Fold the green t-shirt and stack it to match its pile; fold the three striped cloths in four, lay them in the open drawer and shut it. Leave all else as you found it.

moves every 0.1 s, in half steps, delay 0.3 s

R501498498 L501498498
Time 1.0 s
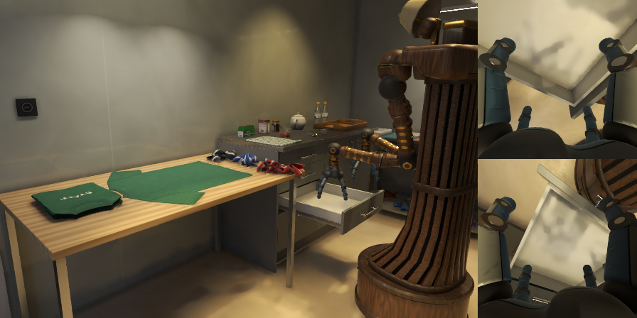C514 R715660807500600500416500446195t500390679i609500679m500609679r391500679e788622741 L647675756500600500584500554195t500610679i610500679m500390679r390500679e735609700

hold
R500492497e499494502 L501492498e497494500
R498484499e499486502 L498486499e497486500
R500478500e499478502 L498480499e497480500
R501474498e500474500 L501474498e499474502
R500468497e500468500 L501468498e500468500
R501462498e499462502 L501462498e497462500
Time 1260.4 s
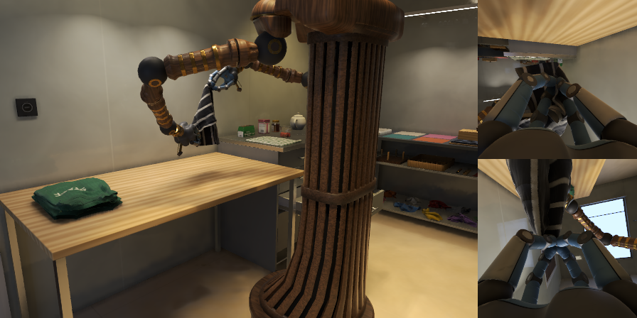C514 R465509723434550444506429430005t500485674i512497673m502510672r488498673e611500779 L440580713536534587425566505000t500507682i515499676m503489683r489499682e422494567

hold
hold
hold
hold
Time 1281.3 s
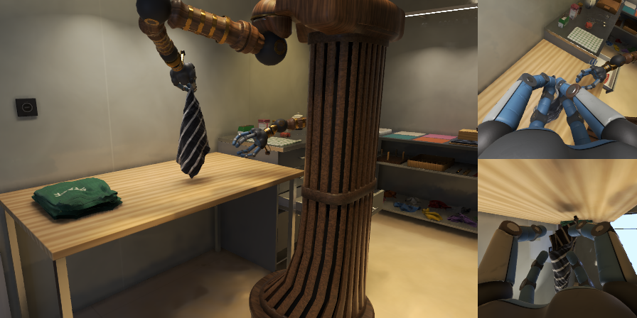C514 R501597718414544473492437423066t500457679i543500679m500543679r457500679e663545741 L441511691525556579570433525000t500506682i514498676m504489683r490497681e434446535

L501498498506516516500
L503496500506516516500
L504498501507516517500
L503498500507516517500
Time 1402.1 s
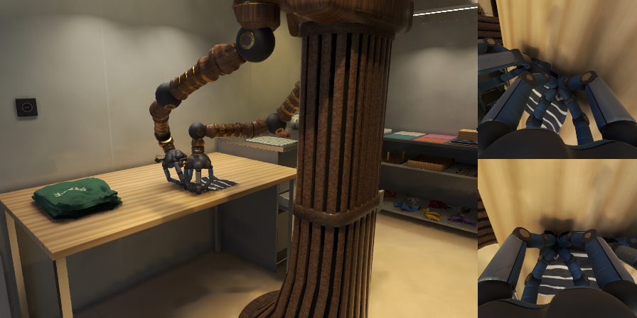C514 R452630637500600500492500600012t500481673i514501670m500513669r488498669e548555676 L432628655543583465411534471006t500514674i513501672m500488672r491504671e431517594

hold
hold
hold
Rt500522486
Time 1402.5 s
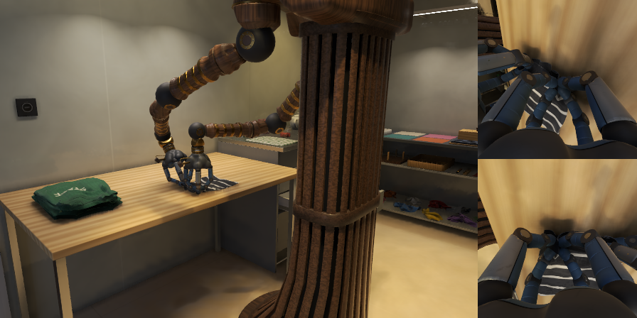C514 R452630637500600500492500600011t500482674i514501670m500512670r488498669e548555677 L432628655543583465411534471006t500514674i513501672m500488672r491504671e431517594

hold
hold
Rm500476483r525502483
Rt500522485i474500482m500475483
hold
Ri473500482m500475482r525502482
Ri473500481
Rr526502482
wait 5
R504498501504500508500 L503492500503500502500
R504488501507500515500e522506511 L506484499505500506500
R507484500507500517500t500523484i473500481r526502481e525506513 L507480500505500506500
R509480501508500516500t500522485m500474481 L507480500505500506500
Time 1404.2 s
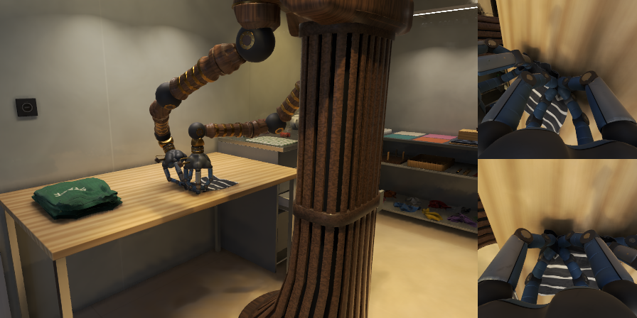C514 R452630637500600500492500600011t500482675i514500671m500512670r488498670e548555677 L432628655543583465411534471006t500514674i513501672m500488672r491504671e431517594

R510478503507500515500 L510480500505500506500
R512476504506500512500 L512478501505500506500
R514478505506500509500i473501481 L513476502505500503500
R515478503506500509500r527502481 L515478503505500503500
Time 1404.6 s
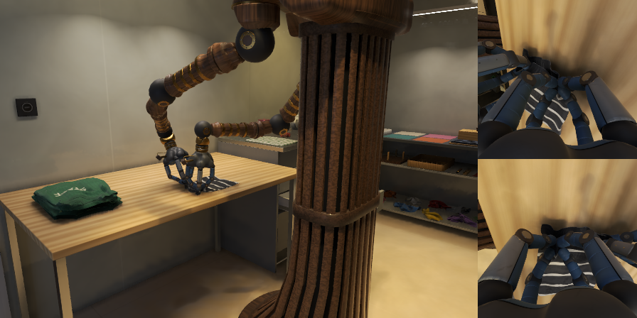C514 R452627638489599506492493599008t500484674i512499670m499512670r489498670e554557679 L433625656539586468409531473006t500514674i513501672m500488672r491504671e425513589

R517478504505500511500 L513480502504500505500
R517476504505500511500i473501480r527502480 L513478502504500505500e492478501
R515476506506500509500m501473480 L515478503504500505500e493480500
R514480505504500508500t500522484 L512480504505500503500e494486498
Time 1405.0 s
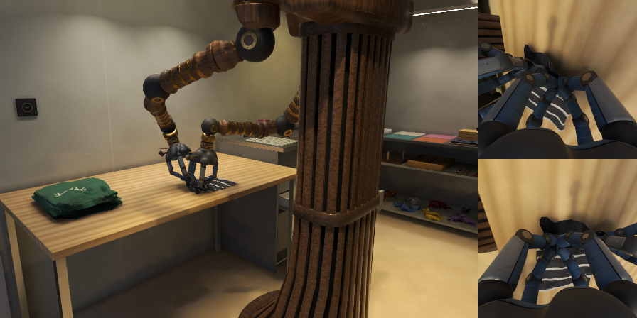C514 R454622639481598509493489599008t500484674i512499671m499512670r488498671e560559681 L435621656536589471408529474006t500514674i513501672m500488672r491504671e421509584

R509488501502500504500 L507488500e498496499
R504494501502500501500 L504494498e503506502
hold
hold
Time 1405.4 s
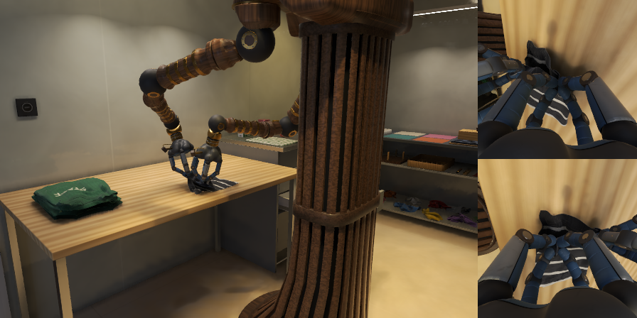C514 R457617640473595513494485599008t500484675i512499671m499512671r488498671e566560682 L437616657532591474407525475006t500514674i513501672m500488672r491504671e418504582

R501500498
R500504497500500497500 L498504499498500499500
R493514495494500491500 L492514497497500498500
R486522495492500487500 L489522495493500495500
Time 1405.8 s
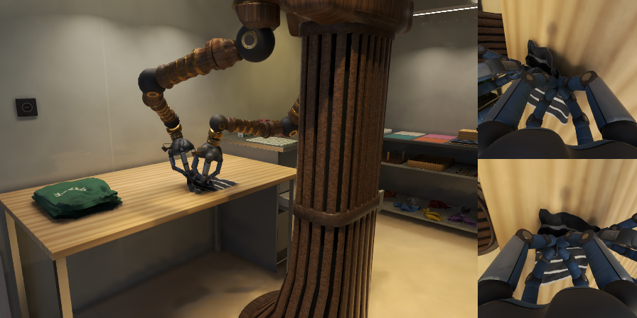C514 R457616640473595514494484599008t500484675i512499671m499512671r488498671e567560683 L438616657532591474407526475006t500514674i513501672m500488672r491504671e418504582

R485526494492500484500e457486494 L485522494495500494500
R485526494492500484500 L485522494495500494500
R485524494493500485500 L483524496495500494500
R489522495493500485500 L488522496495500494500
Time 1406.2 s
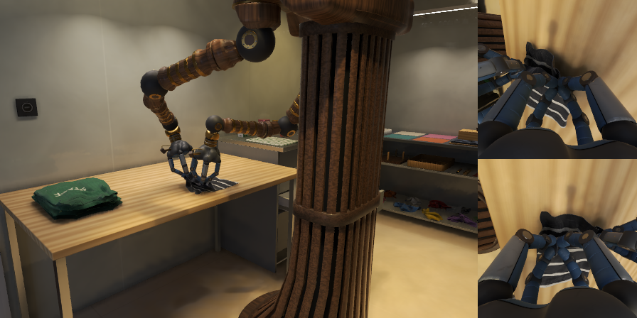C514 R456619640477597511493487599008t500484675i512499671m499512671r488498671e563559681 L436618657533590473407527475006t500514674i513501672m500488672r491504671e420507584

R493518495492500487500 L497518498495500494500
R495514497493500490500 L498516499493500495500
R497514498494500491500 L500516497493500495500
R498512499496500492500 L500512497495500497500
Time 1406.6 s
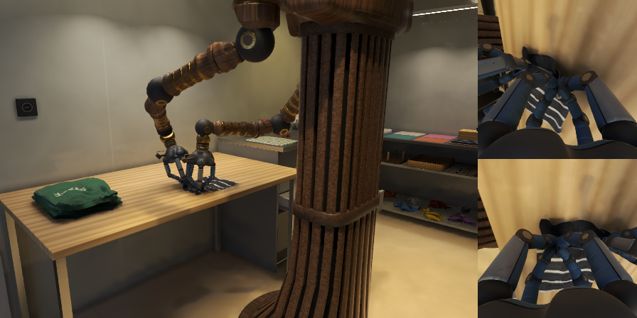C514 R453626638491600505492494600008t500484675i512499671m499512671r488498671e553556679 L432624656539586468409532473006t500514674i513501672m500488672r491504671e425513588

hold
hold
hold
hold
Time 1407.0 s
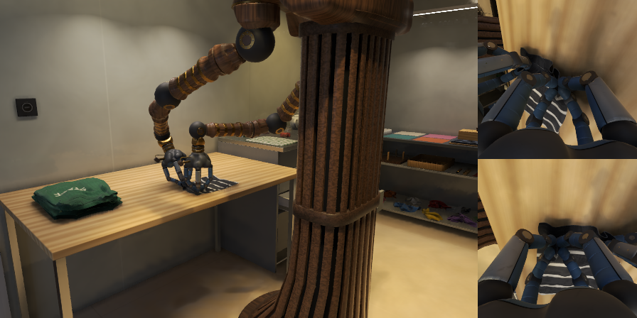C514 R452629637499600500492500600008t500484675i512499671m499512671r488498671e549555677 L431628655543583465411534471006t500514674i513501672m500488672r491504671e431517594

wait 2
R503502500t500520487i476501483m501476483r524502483
R504502498t500514491i484501490m501484490r516502490
R505500496t500500499i501501502m501502502r498502502
Rt500489503i515501507m501515507r485502507
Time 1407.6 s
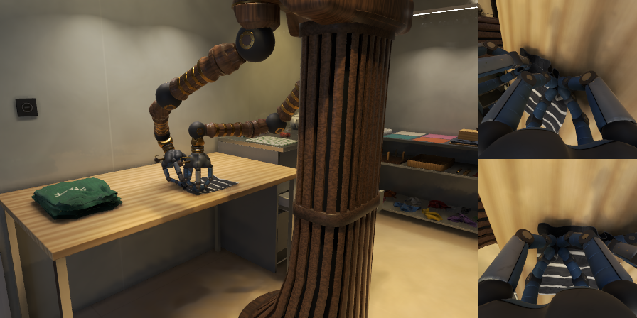C514 R452629637500600500492500600008t500484675i512499671m499512671r488498671e549555677 L431628655543583464410534471006t500514674i513501672m500488672r491504671e431517594

R506500499t500488504i516501507m501516507r484502507
R507500497t500485504i520501506m500519506r480502506
Rt500494502i508500503m500508503r491501503
R507500497t500491502i510500502m500508501r490500502
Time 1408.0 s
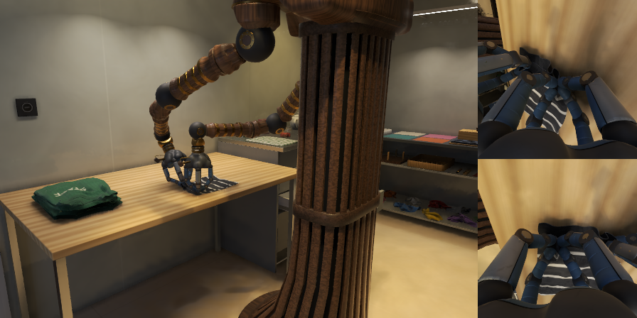C514 R452629637499600500492500600014t500482675i515499674m500515673r485499674e549555677 L431628655543583464410534471006t500514674i513501672m500488672r491504671e431517594

Rt500494501m500504500r493500501
R507502497t500491501i511500501m500508500r489500501
R507502497t500494500i507500500m500503500r492500501
R507502497t500491500i511500500m500505500r489500501
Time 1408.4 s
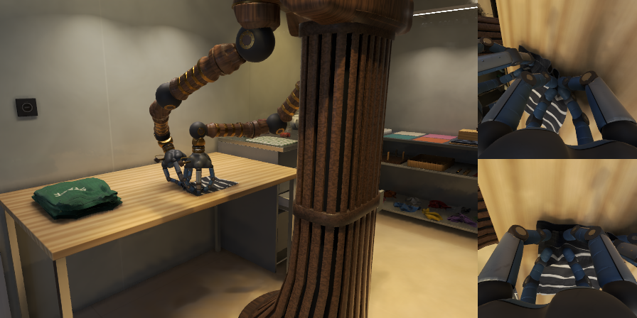C514 R453629637499600500492500600041t500470679i530500679m500530679r470500678e549556677 L431628655543583464410534471006t500514674i513501672m500488672r491504671e431517594

R507502497t500493500
R507502497t500491500i510500500m500506500r488500501
R507502497t500492500i509500501m500506500r488499501
R507502497t500492500i509500501m500506500r488499501
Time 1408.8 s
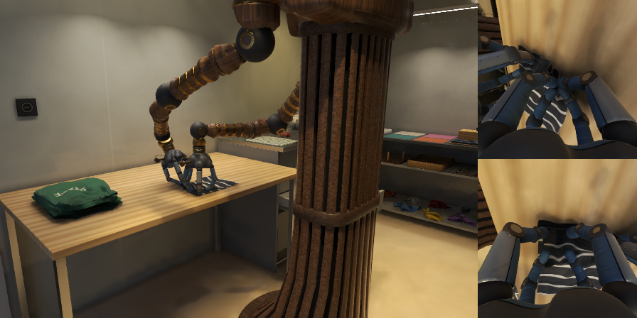C514 R453629636499600500492500600055t500461679i538500678m500536679r463500678e550556677 L431628655543583464410534471006t500514674i513501672m500488672r491504671e431517594

R507502497t500492500i509500500m500508500r488499500
R507502497i508500500m500506500r490499501
R507500497t500495500i505500500m500499500r493500501
R507500497t500499500i501500500m500499500r498500501e494494505
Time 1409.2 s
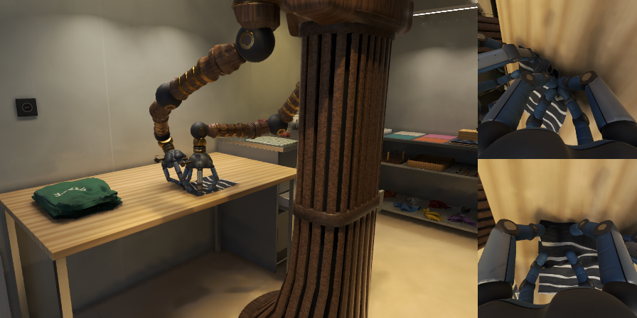C514 R454629636499600500492500600068t500454678i546500678m500541678r455500678e551556676 L431628655543583464410534471006t500514674i513501672m500488672r491504671e431517594

Rt500507499i491500499m500491498r508500499e494494505
R506500499t500513497i483500496m500485495r516500496
R507500497498500499500t500500501i501500501m500500501r499500501
Rt500496501m500513502r493500502
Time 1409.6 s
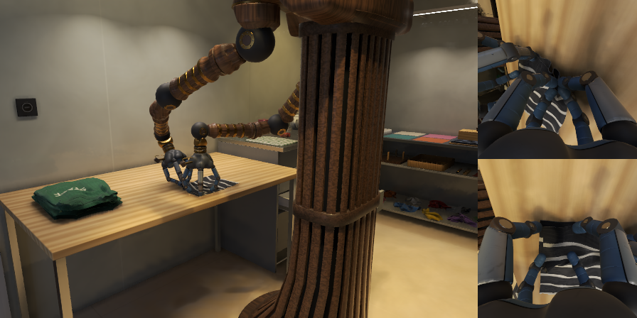C514 R455629635500600500492500600079t500446678i552500678m500545678r449500678e551556677 L431628655543583464410534471006t500514674i513501672m500488672r491504671e431517594

hold
Ri507500502m500511501r493500502
Ri506500501m500506500r494500501
hold
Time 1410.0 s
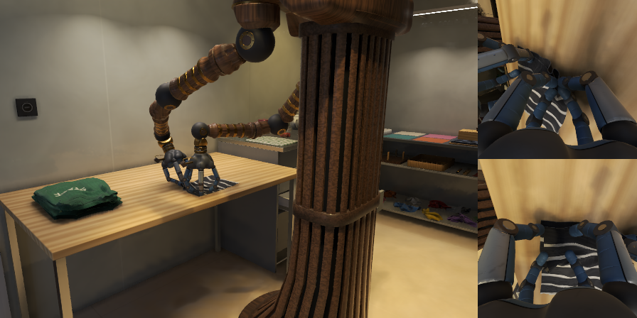C514 R456629635500600500492500600071t500450678i546500677m500541678r454500677e551556677 L431628655543583464410534471006t500514674i513501672m500488672r491504671e431517594

Ri506499501r495499501
Rr495499501
R500502503m500500501
R498502506i505500502
R497504505r495500502
